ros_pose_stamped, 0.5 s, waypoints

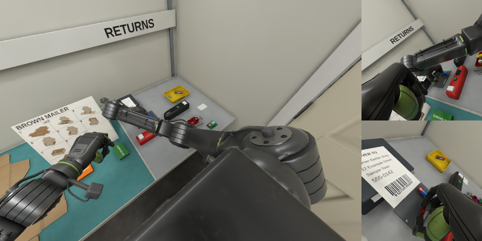R 576 -144 29, 8 2 -100, 26 -97 0, 9, tips 18 29 107, 19 63 108, 6 43 66, -10 41 58, -21 39 53. L 406 16 180, 33 -35 -88, -63 61 -48, 0, tips 21 -44 80, 17 -47 124, 6 -44 74, -10 -40 66, -22 -38 60. Base. Head -39 52. Camera 82 -46 594, 48 -39 -78, -62 -78 0
right_pose: {position: {x: 0.5762, y: -0.1436, z: 0.0293}, orientation: {x: -0.991, y: -0.129, z: -0.042, w: 0.004}}
right_gripper: {position: 0.0095}
right_thumb: {thumb_x: 0.0182, thumb_y: 0.0289, thumb_z: 0.1067}
right_index: {index_x: 0.0187, index_y: 0.0634, index_z: 0.1080}
right_middle: {middle_x: 0.0065, middle_y: 0.0434, middle_z: 0.0656}
right_ring: {ring_x: -0.0095, ring_y: 0.0410, ring_z: 0.0581}
right_little: {little_x: -0.0210, little_y: 0.0394, little_z: 0.0527}
left_pose: {position: {x: 0.4057, y: 0.0162, z: 0.1802}, orientation: {x: -0.377, y: 0.892, z: -0.232, w: 0.089}}
left_gripper: {position: 0.0000}
left_thumb: {thumb_x: 0.0210, thumb_y: -0.0438, thumb_z: 0.0804}
left_index: {index_x: 0.0173, index_y: -0.0474, index_z: 0.1244}
left_middle: {middle_x: 0.0061, middle_y: -0.0435, middle_z: 0.0741}
left_ring: {ring_x: -0.0101, ring_y: -0.0402, ring_z: 0.0661}
left_little: {little_x: -0.0221, little_y: -0.0385, little_z: 0.0599}
base: {forward: 0.0000, left: 0.0000, turn_left: 0.000}
head: {pan: -0.673, tilt: 0.900}

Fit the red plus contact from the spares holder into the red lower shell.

right_pose: {position: {x: 0.5609, y: -0.1642, z: 0.0829}, orientation: {x: -0.981, y: -0.187, z: -0.042, w: 0.006}}
right_gripper: {position: 0.0000}
right_thumb: {thumb_x: 0.0187, thumb_y: 0.0404, thumb_z: 0.1011}
right_index: {index_x: 0.0202, index_y: 0.0509, index_z: 0.1014}
right_middle: {middle_x: 0.0065, middle_y: 0.0444, middle_z: 0.0631}
right_ring: {ring_x: -0.0100, ring_y: 0.0419, ring_z: 0.0565}
right_little: {little_x: -0.0210, little_y: 0.0405, little_z: 0.0514}
left_pose: {position: {x: 0.4058, y: 0.0162, z: 0.1802}, orientation: {x: -0.377, y: 0.892, z: -0.232, w: 0.089}}
left_thumb: {thumb_x: 0.0212, thumb_y: -0.0443, thumb_z: 0.0805}
left_index: {index_x: 0.0170, index_y: -0.0481, index_z: 0.1249}
left_middle: {middle_x: 0.0060, middle_y: -0.0433, middle_z: 0.0743}
left_ring: {ring_x: -0.0101, ring_y: -0.0403, ring_z: 0.0660}
left_little: {little_x: -0.0223, little_y: -0.0390, little_z: 0.0607}
